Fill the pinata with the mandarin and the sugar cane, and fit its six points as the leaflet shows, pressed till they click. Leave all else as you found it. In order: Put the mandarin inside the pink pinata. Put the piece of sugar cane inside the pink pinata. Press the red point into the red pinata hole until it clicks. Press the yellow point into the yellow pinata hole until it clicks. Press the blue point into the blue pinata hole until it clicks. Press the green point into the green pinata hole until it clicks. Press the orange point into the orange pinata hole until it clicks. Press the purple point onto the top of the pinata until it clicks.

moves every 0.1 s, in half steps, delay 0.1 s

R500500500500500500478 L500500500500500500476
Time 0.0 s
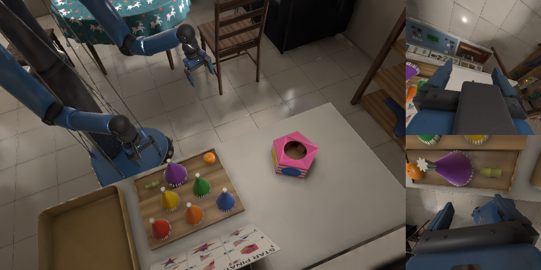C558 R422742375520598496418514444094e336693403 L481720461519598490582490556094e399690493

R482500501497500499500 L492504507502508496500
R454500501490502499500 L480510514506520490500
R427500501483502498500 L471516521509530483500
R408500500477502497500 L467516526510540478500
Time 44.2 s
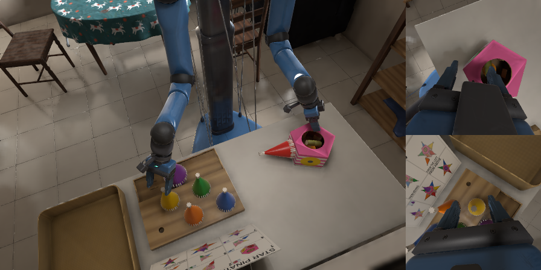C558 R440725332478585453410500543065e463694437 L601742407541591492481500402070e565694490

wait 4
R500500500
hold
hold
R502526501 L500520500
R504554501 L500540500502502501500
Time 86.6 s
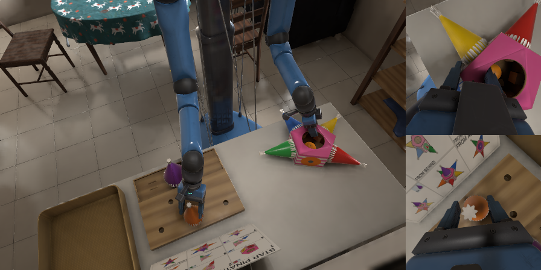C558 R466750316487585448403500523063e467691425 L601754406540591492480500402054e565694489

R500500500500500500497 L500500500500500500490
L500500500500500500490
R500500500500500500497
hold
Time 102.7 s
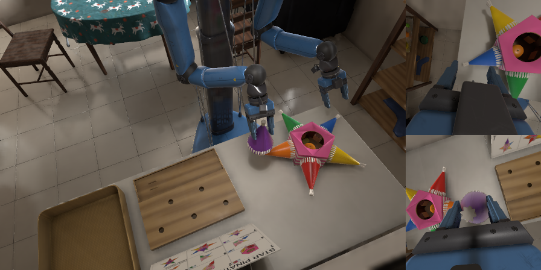C558 R541715378515585450404500472058e469694446 L622730422533586462408521467070e550691504

R628506521501462498500
R628508521501464498500
R626512521501466498500
R618514520500468500500
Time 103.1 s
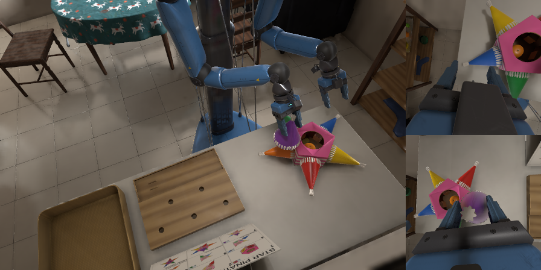C558 R569717382528586456415500447058e484692440 L622730422533586462408521467070e550691504

R602514517500474500500
R582514514501480498500
R556514510501486498500
R534512505
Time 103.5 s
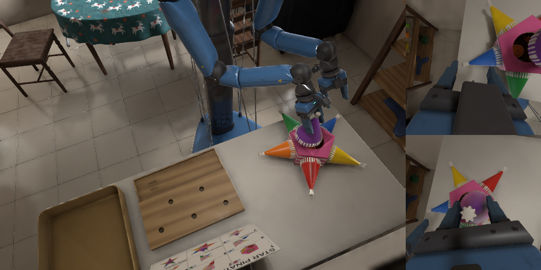C558 R591720386535586462427500431058e497687436 L622730422533586462408521467070e550691504

R516508503
R506502502501498498500
hold
hold
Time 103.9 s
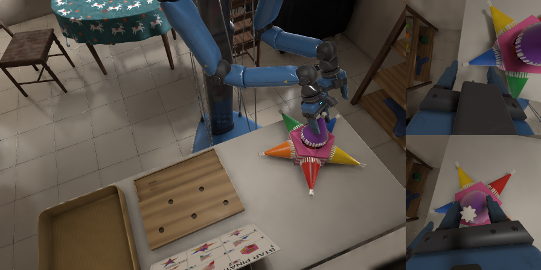C558 R596722387537586464430500429058e500686436 L622730422533586462408521467070e550691504

R500502500
R503506499
R503510499
R503510499499500502500
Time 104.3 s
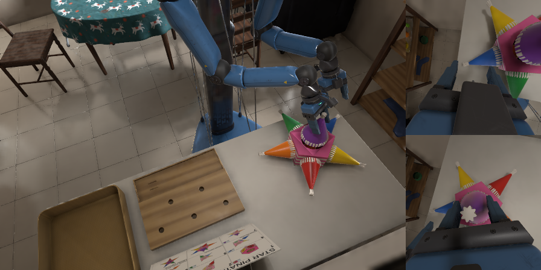C558 R596723387537586464430501429058e500686436 L622730422533586462408521467070e550691504

R502510501
R504510501
R504510501
R503510499
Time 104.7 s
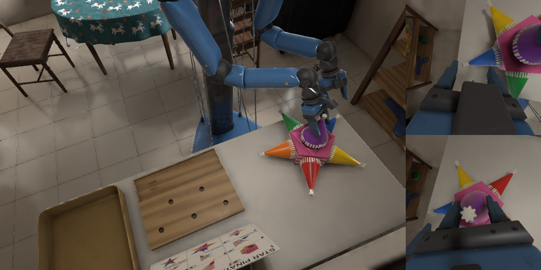C558 R597725387536586464430500429058e501686436 L622730422533586462408521467070e550691504

R500510500
R500510500
R500510500
R500510500
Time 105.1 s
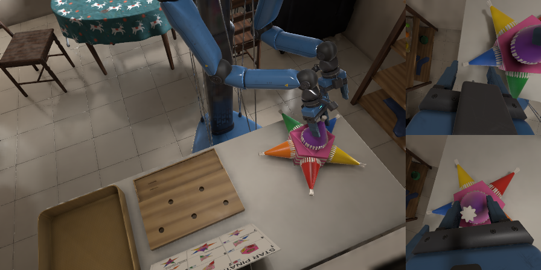C558 R597727387536586464430500429058e501686436 L622730422533586462408521467070e550691504

R502512501
R502512501
R501514503
R502518501
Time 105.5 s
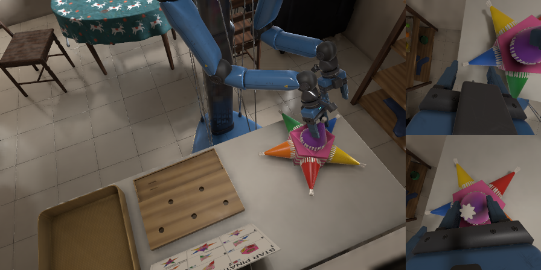C558 R597729387536586463430499429058e501686436 L621730423533586462408521467070e550691504

R502522501
R503502499500500500500
hold
hold
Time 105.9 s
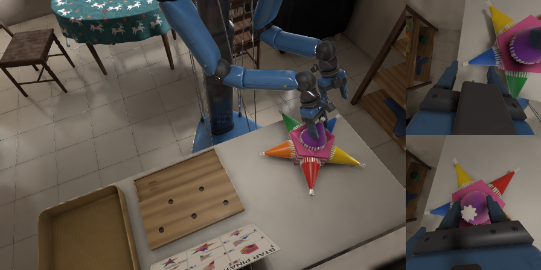C558 R596729387537585463429499429059e501686436 L621730423533586462408521467070e550691504

hold
hold
hold
R499500502
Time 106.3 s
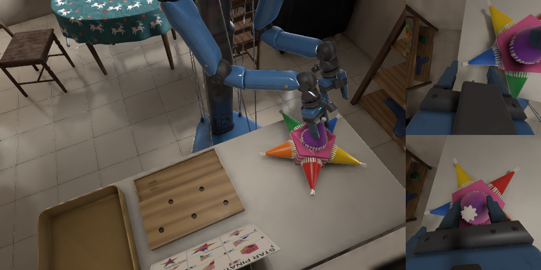C558 R597729387537585463430499429058e501686436 L622730423533586462408521467070e550691504

R499500502502500501500
hold
hold
R499498502
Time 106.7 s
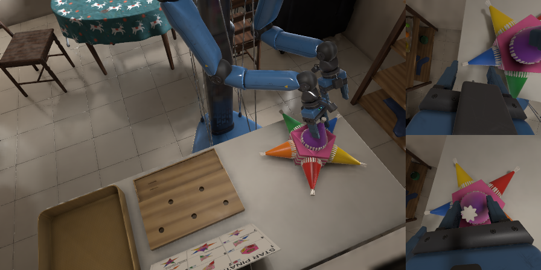C558 R597729387537585463430499429058e501686436 L622730422533586462408521467070e550691504

hold
hold
R499498502500500500527
hold
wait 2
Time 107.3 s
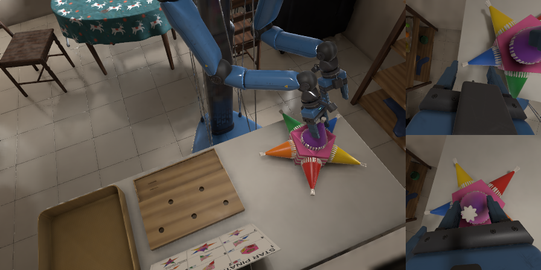C558 R597729387537586463430499429067e501686436 L622730422533586462408521467070e550691504

hold
hold
R498496499
R492474506
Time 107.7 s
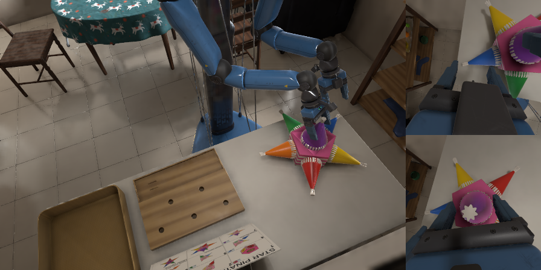C558 R597729387537586463430499429085e501686436 L622730422533586462408521467070e550691504

R480450510
R452442511
R427448510
R410458506
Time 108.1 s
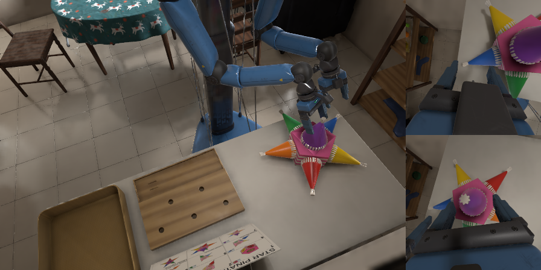C558 R590719389537585463430500429085e497688437 L622730422533586462408521467070e550691504

R401468501
R401476501
R405478500
R422480501
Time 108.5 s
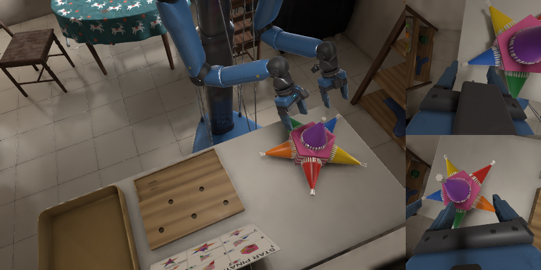C558 R569712390537585463430500429085e482692441 L622730422533586462408521467070e550691504

R441486499
R466494499
hold
R498500499
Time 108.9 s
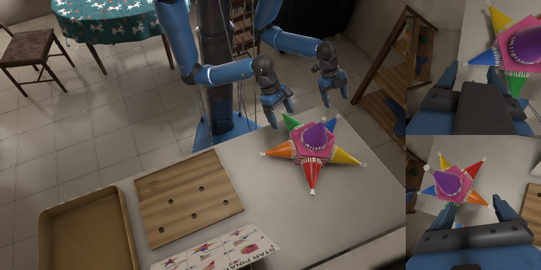C558 R558709390537585463430500429085e473694445 L622730423533586462408521467070e550691504

hold
hold
hold
hold
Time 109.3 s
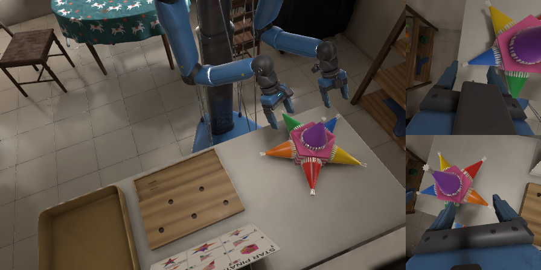C558 R558709390537586463430499429085e473694445 L622730422533586462408521467070e550691504

hold
hold
hold
hold
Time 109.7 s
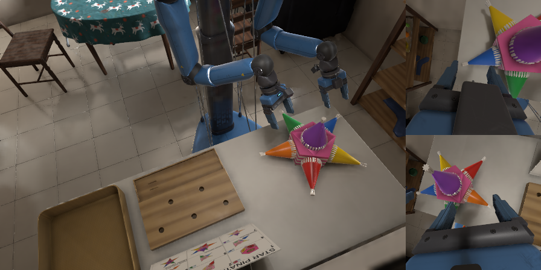C558 R558709390537586463430499429085e473694445 L622730422533586462408521467070e550691504

done
